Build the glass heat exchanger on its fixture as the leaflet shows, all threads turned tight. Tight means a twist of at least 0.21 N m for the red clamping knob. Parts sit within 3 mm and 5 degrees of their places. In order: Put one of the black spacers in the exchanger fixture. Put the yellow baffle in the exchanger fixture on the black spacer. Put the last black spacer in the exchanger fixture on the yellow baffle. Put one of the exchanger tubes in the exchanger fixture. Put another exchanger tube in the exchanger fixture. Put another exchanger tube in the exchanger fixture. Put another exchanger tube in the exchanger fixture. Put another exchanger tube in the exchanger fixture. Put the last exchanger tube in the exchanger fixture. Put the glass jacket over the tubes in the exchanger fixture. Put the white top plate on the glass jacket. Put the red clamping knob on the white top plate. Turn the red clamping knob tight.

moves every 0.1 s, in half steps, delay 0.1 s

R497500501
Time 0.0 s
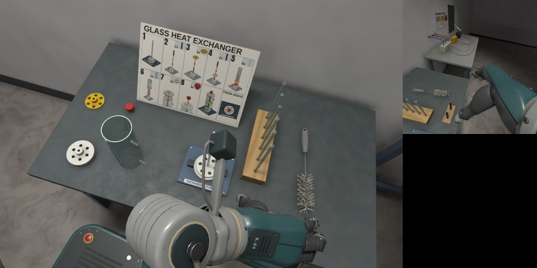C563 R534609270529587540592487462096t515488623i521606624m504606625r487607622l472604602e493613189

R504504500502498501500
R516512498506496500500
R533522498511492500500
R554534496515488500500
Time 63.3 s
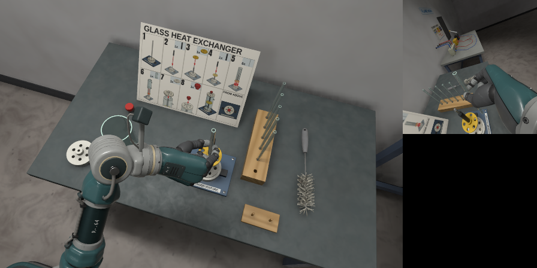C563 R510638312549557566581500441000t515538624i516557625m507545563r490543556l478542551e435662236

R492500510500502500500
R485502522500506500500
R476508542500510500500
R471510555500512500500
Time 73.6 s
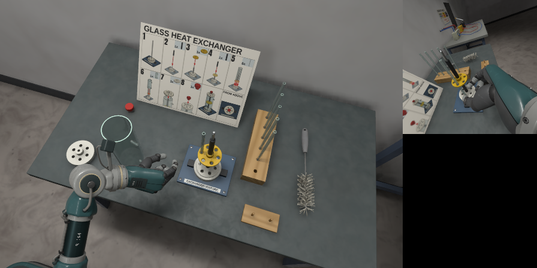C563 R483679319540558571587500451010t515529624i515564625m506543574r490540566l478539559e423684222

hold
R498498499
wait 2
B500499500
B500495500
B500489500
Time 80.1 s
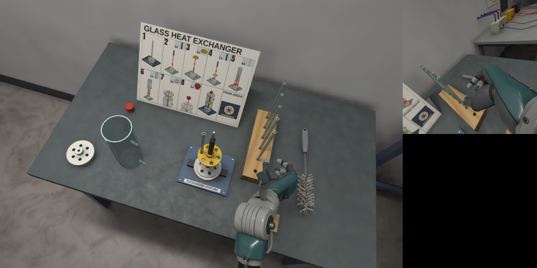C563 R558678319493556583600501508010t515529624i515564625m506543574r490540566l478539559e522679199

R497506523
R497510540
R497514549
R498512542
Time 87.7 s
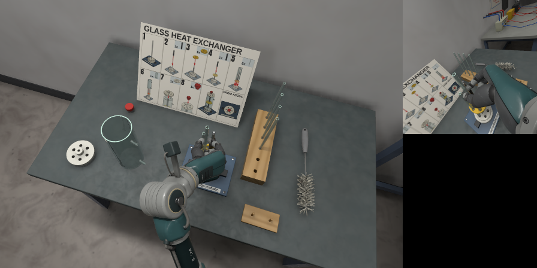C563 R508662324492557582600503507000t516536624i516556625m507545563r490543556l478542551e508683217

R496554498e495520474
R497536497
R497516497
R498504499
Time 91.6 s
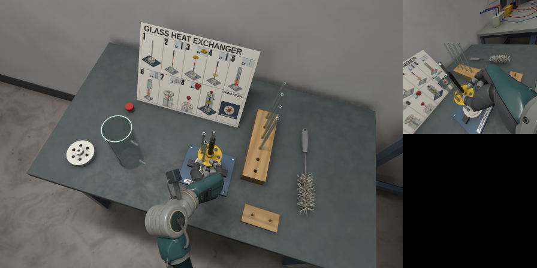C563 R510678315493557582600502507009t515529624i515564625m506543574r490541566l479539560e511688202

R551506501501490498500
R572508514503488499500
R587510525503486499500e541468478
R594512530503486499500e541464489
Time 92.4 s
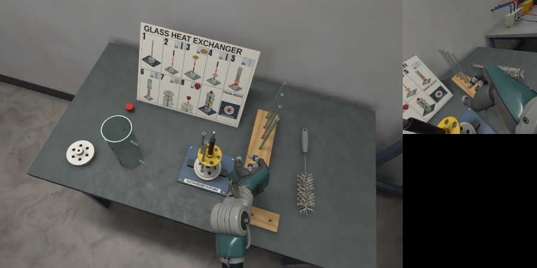C563 R544682326481555581597501522011t515528624i515565625m506543574r490541566l479539560e524676201

R578494553
R563492547
R544492535501500498500
R527494524
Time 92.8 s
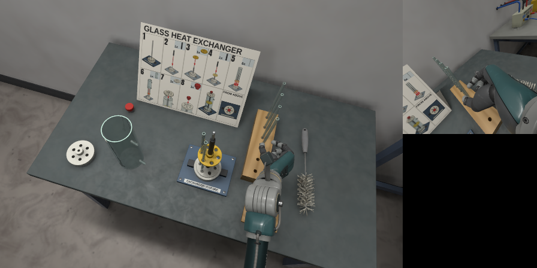C563 R560682337479554581597501524011t515528624i515565625m506543574r490541566l479539560e524669212

R513496512
hold
hold
hold
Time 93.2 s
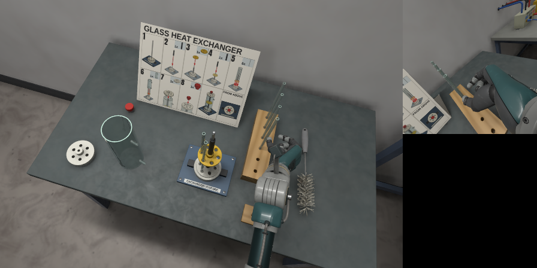C563 R563681339480554581597500524011t515528624i515565625m506543574r490541566l479539560e524668215

R494500509
R493502517
R490504524
R490506524
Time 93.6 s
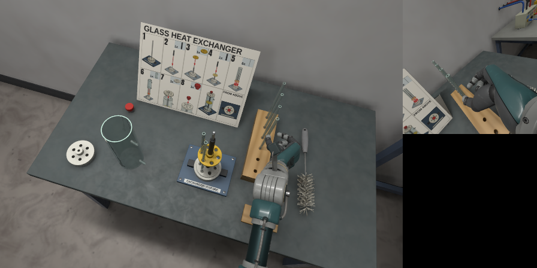C563 R562682343480554581597500524011t515528624i515565625m506543574r490541566l479539560e522667218

R489504521
R493502517
R494500509500500500500
hold
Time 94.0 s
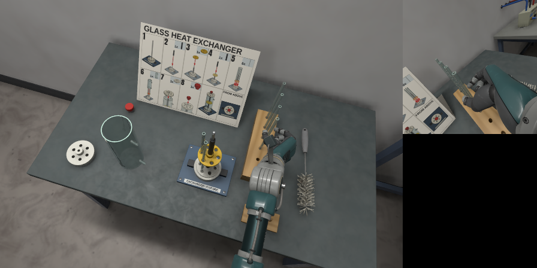C563 R561683347479554581597500524011t515528624i515565625m506543574r490541566l479539560e520666222

hold
Rt500502500i500497500
Rt500504500i500495500
Rt500504500i500495500
Rt500504500i501494500
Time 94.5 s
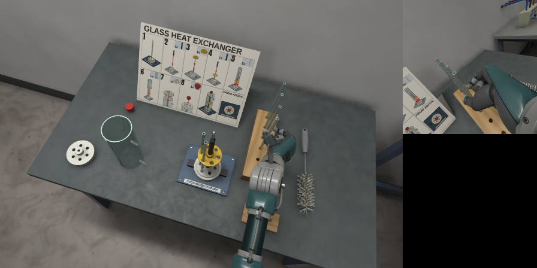C563 R561683347479554581597501524005t515532624i516561626m506543574r490541566l479539560e520666222

Rt500503500i501494500
Rt500503500i501494500
Rt500504500i501494499
Rt500503499i500496498
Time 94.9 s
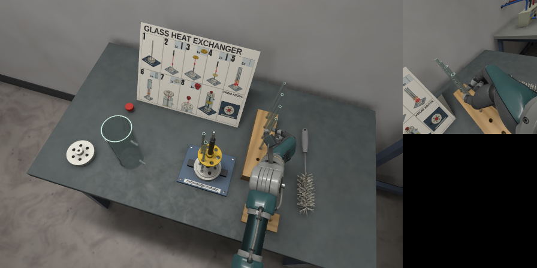C563 R561683347479554581597501524001t515534625i517555626m506543574r490541566l479539560e520666222

Rt501507498i501493497m501500498r500500498l500500498
Rt501511496i502489496m501500497r500500497l500500497
Rm500500497l501500497
Rt501511497m500500497r500500497l501501497
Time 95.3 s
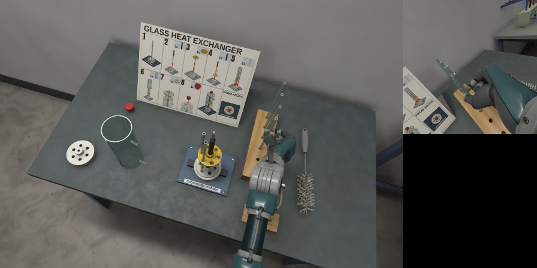C563 R561683347479554581597501524000t515535624i517555626m506543571r490541564l479539557e520666222

Ri501489496m500500497r500500497
Rm500500497l500500498
Rm500500497r500500497l500500498
R496494498
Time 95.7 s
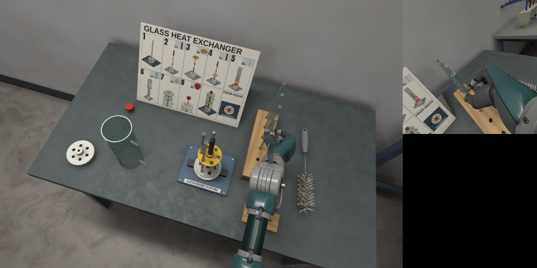C563 R561683347479554581597501524000t515535624i516555626m506543568r490540560l479540554e520666222

R498484499m500500497r500501497l500501498
R498468499
R496444498
R497426497m500501498r500501498l500501498e516470504
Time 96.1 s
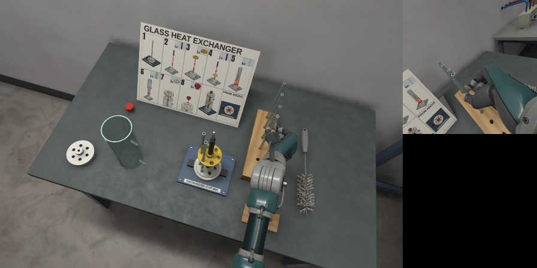C563 R561677347479554581597501524000t515535624i516555626m506544565r490541558l478541552e521665223

R497420497
R495426496
R485440490500498500500
R472454480500496500500
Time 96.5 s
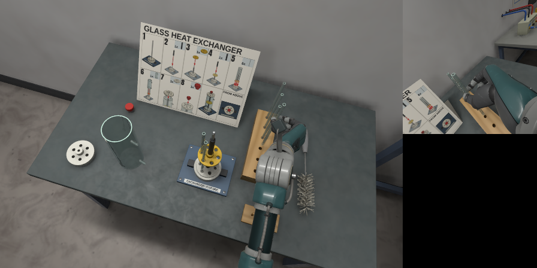C563 R560662346479554581597500525000t515535624i516555626m506545564r490542556l478541551e524659223

R454462464500494500500
R439462454500494500500
R426462444500492500500e521510453
R418462441500488500500
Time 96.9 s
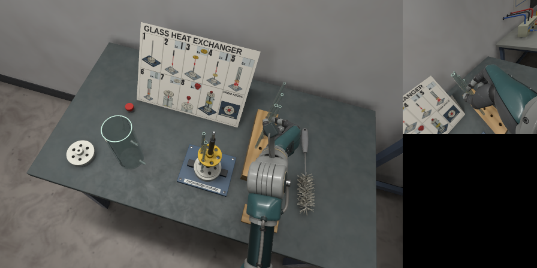C563 R548653337476554580596500529000t515535624i516555626m506545564r490542556l478541551e528662214

R416462440500486500500
R416464442500488500500
R415468444500488500500
R419472450500488500500
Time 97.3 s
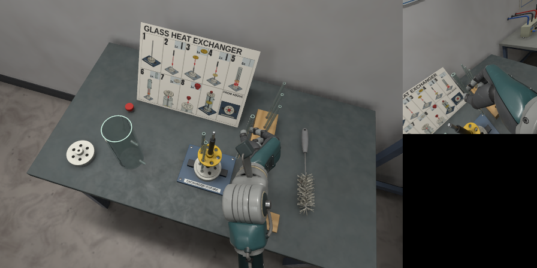C563 R530646324469554578593500537000t515535624i516555626m506545564r490542556l478541551e531663206

R430482461e507498483
R443492477499496502500
R458504498499496502500
R470510516
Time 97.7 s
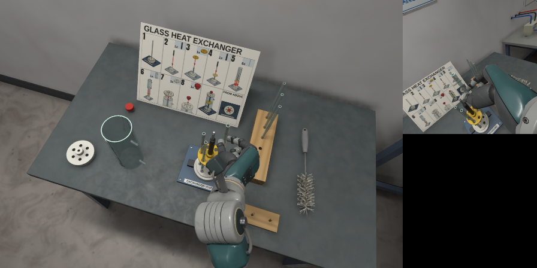C563 R518644318466554577592501540000t515535624i516555626m506545564r490542556l478541551e531664204

R481514525
R488514523
R493508512
hold
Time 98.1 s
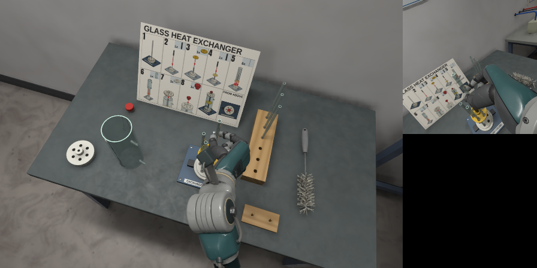C563 R515647323465554576591501541000t515535624i516555626m506545564r490542556l478541551e529666208

hold
R501506498
R502514496499500502500
R502518496
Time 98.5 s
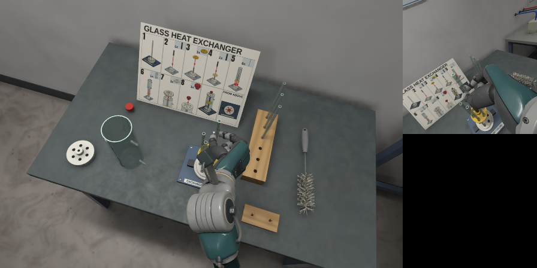C563 R516648323465554576591502541000t515535624i516555626m506545564r490542556l478541551e529666207

R499516497
hold
R496502498
hold
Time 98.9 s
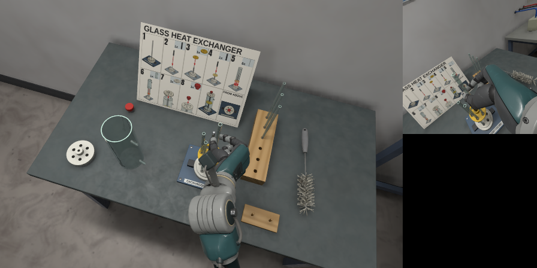C563 R516651323465554576591502541000t515535624i516555626m506545564r490542556l478541551e528668206

hold
R496512498
R496528498
R496546498
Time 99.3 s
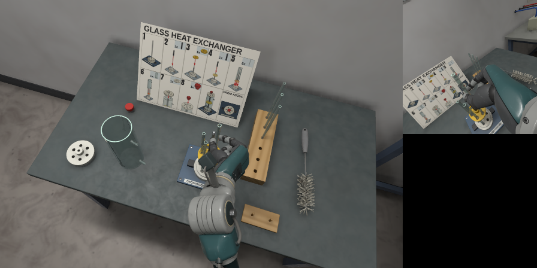C563 R516654323465554576591502541000t515535624i516555626m506545564r490542556l478541551e528669205

R496560498503500499500e495522474
R494568498
R497564497501500498500
R496552498501500498500
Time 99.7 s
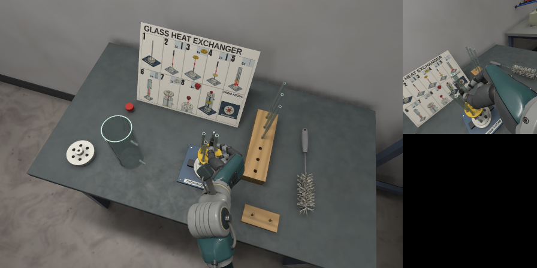C563 R516668322465554577591501541000t515535624i516555626m506545564r490542556l478541551e526674200

R496536498
R496518498
hold
hold
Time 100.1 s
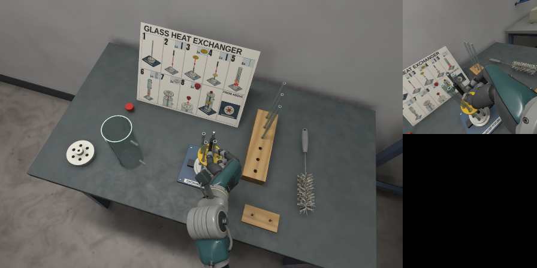C563 R515673322465553577591501541000t515535624i516555626m506545564r490542556l478541551e525677198

R499506497
R500512496502500501500
R499516497
R498514499
R498508499
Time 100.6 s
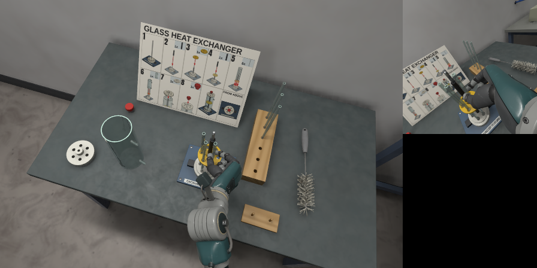C563 R516676322465553577591501541000t515535624i516555626m506545564r490542556l478541551e524678197

hold
hold
R498504499499500502500
R497508501
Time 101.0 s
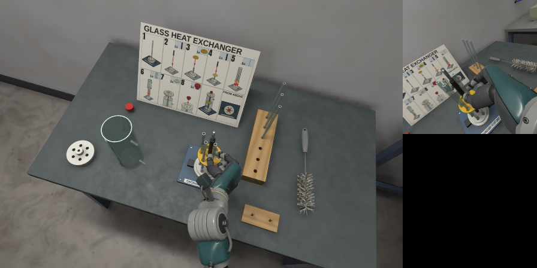C563 R516677322465553577591501541000t515535624i516555626m506545564r490542556l478541551e524678197

R499510502
R499510502497500501500t501508497i501492497r500501500
R498506499t500503499i500497499
R498500499500500500500t500499500i500501500r500499500
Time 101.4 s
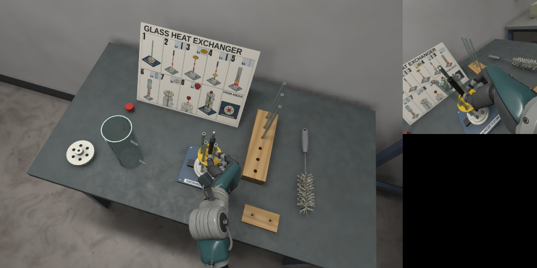C563 R516679323464553577591503541000t515534624i516555626m506545564r490543556l478541551e523679197

Rt500499500i500501500r500499500
Rt500498500i500502500
R496500498t500498500i499502500
Rt500495500i499507500m500500502r500500501l500499501
Rt500496500m500499505r500498503
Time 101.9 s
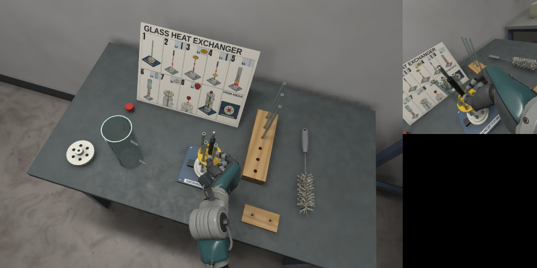C563 R516680323464553577591503541007t515530624i516560626m506544565r490541557l478541551e523679197

Rt500499500m500499504r500499506l501498505
Rm500498505l501499504
Rm500498504r500500503
Rm500499504r500500502l500500504
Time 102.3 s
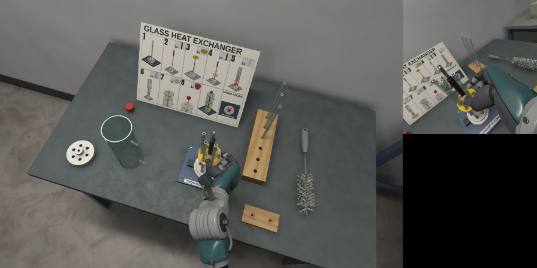C563 R516680323464553577591503541008t515530624i515563626m507542570r490540562l479540555e523679197

Rr500500502
Rm500501502r500500502l500500503
Rr500500502
R499498497r500500502
R502496490m500501501
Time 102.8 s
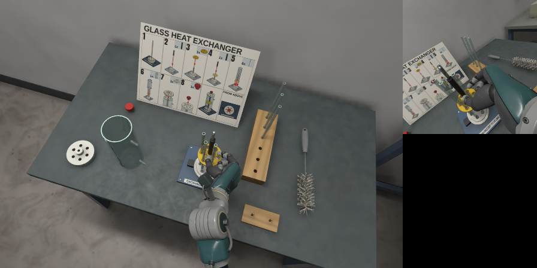C563 R516680323464553577591503541008t515530624i515564626m507543573r490540565l478539559e523679197

R504494480e515488480
R511492468
R515492458t500499500i500501500
R512494455
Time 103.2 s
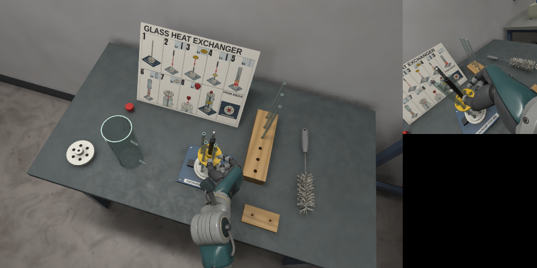C563 R518679318464553577591503541009t515530624i515564626m507543574r490540566l478539559e527676190

R508496460501500498500
R502500468
R496504479502500496500
R494502489
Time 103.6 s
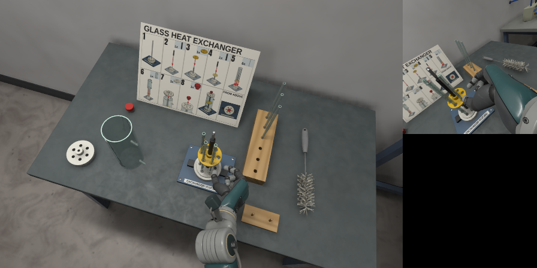C563 R520678310465553577591502540010t515529624i515564626m507544574r490540566l478539559e529675183

hold
hold
hold
B501499500
B504495500
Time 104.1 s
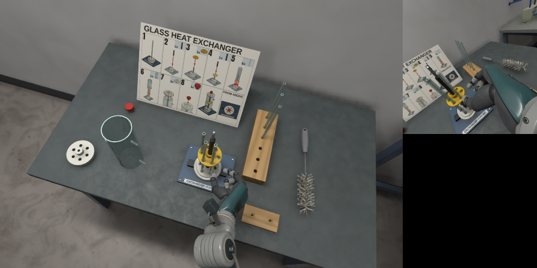C563 R520679309466553577591500540010t515529624i515564626m507544574r490540566l478539559e529675183

B509489500
B514483500
B518477500
B522472500
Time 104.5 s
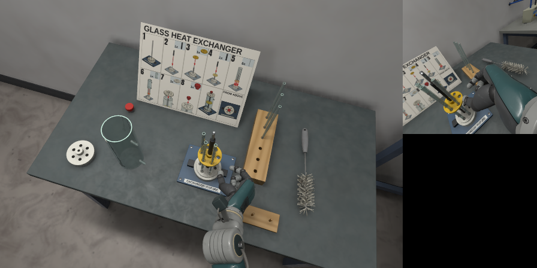C563 R528679313466553577591500540010t515529624i515564626m507544574r490540566l478539559e537675186

B526467499
B530463499
B533459500
B535455500
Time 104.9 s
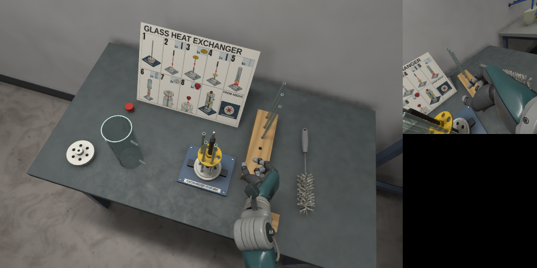C563 R547679320466553577592500540010t515529624i515564626m507544574r490540566l478539559e556675194

B537452500
R497498497 B539451499
B540450499
B541448499
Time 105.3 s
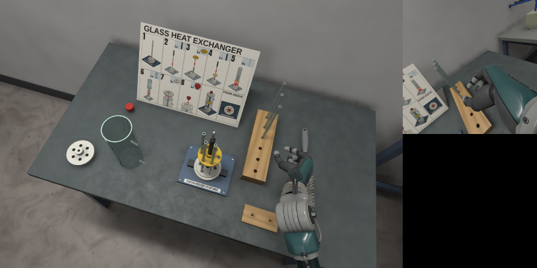C563 R573679330466553578592500540010t515529624i515564626m507544574r490540566l478539559e581675204

B542448500
B541448500
B540449500
B539451500
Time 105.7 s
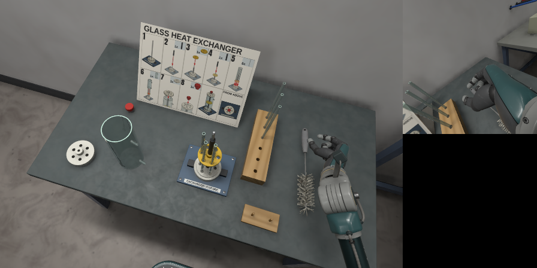C563 R600679341466553577592500540010t515529624i515564626m507544574r490540566l478539559e608675214

B537453499
B535456499
B532460500
B529464500
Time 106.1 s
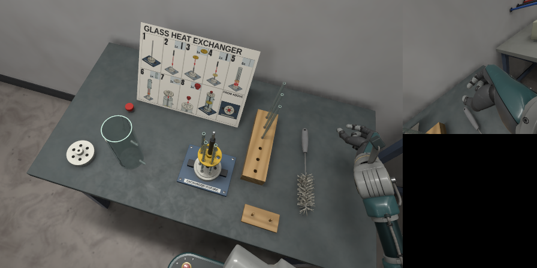C563 R623679350466553578592500540010t515529624i515564626m507544574r490540566l478539559e631675224

B525468500
B521473499
B517478500
B513484500
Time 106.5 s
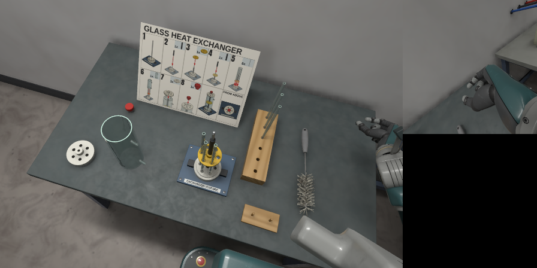C563 R638679356466553578592500540010t515529624i515564626m507544574r490540566l478539559e645675229

B508490500
B504496500
hold
hold
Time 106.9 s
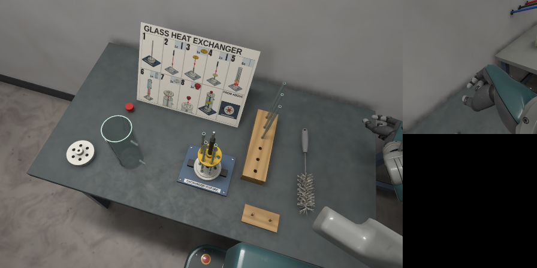C563 R640679357466553578592500540010t515529624i515564626m507544574r490540566l478539559e649675231

hold
hold
hold
hold
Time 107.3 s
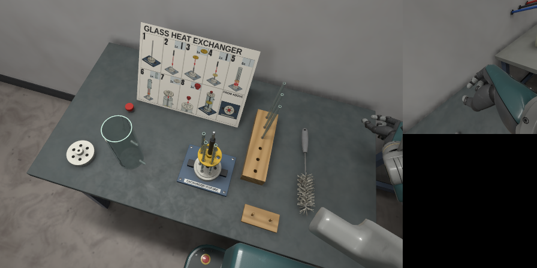C563 R641679357466553578592500540010t515529624i515564626m507544574r490540566l478539559e648675231

hold
R488498497500496500500
R477498497500490500500
R462498498500484500500
R450498497500478500500
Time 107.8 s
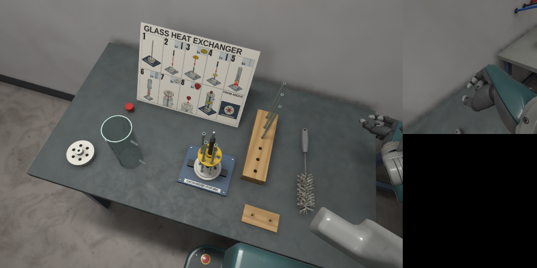C563 R636679357461553575589501546010t515529624i515564626m507544574r490540566l478539559e649674230

R437498496500472500500
R430498497500468500500
R434498497500470500500
R443498496500474500500
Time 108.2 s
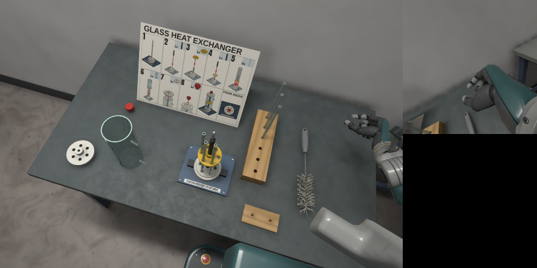C563 R622678356445553565577500564010t515529624i515564626m507544574r490540566l478539559e651672231

R458498496500482500500
R473498498500488500500e510486502
R484500498
R494498498500498500500
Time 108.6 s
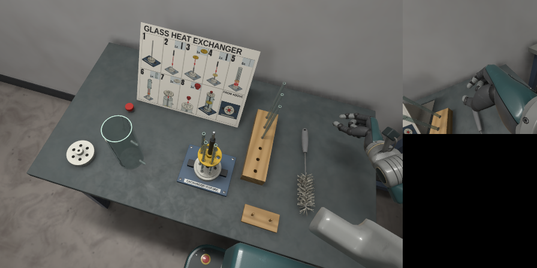C563 R615678356439553559570500571010t515529624i515564626m507544574r490540566l478539559e652670232

hold
hold
R489498500500496500500
R477498499500490500500
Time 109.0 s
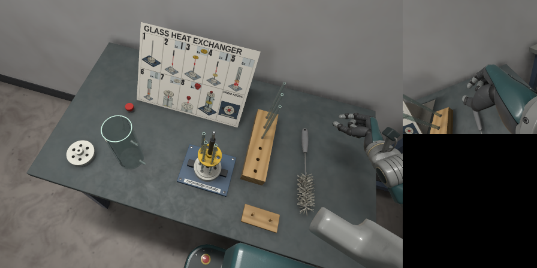C563 R615678355438553558569501572010t515529624i515564626m507544574r490540566l478539559e653670232

R464498498500484500500
R453498498500480500500
R439498497500474500500
R428498497500468500500
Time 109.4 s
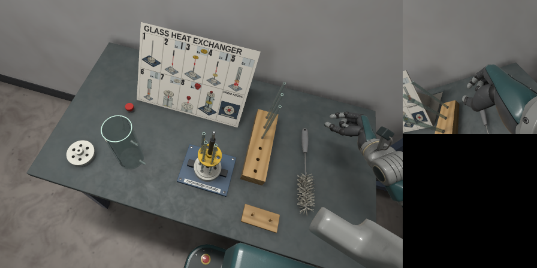C563 R605678355430553548557501582010t515529624i515564626m507544574r490540566l478539559e653668235

R425498498500466500500
R427498498500468500500
R436498498500472500500
R445498497500476500500
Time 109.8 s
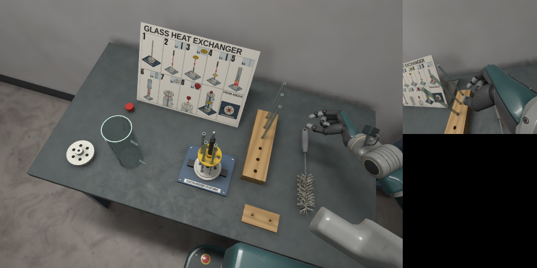C563 R589678354421553531537501593010t515529624i515564626m507544574r490540566l478539559e653667242

R458498496500482500500
R473498498500488500500
R486498498
hold
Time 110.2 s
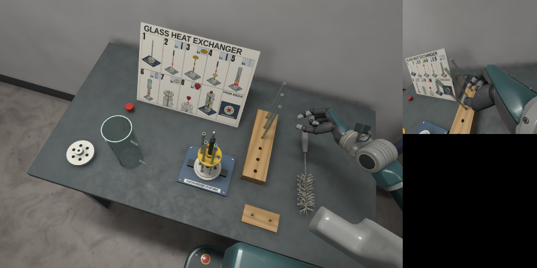C563 R583678353418553523527501596010t515529624i515564626m507544574r490540566l478539559e652667245

hold
hold
R484504502
R471508508e490508515
R456512512
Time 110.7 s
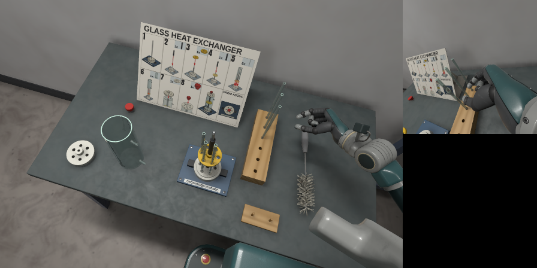C563 R581678354418553523527501596010t515529624i515564626m507544574r490540566l478539559e651668247

R446512515
R450514512
R464510509
R481504503
